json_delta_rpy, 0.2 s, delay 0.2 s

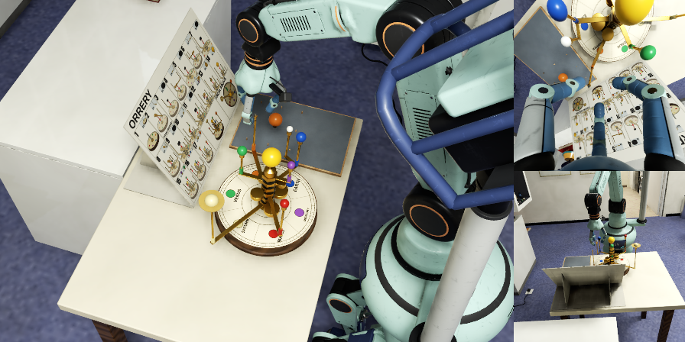R 412 -127 262, 0 1 -100, 85 53 1, 47, tips 0 -32 146, 27 15 146, -27 16 146. Base. Camera 113 698 1265, 19 -54 -82, -92 -38 4

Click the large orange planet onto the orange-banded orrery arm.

{"arm": {"position": {"x": 1.0, "y": -46.8, "z": -11.0}, "grip": 0.34}}
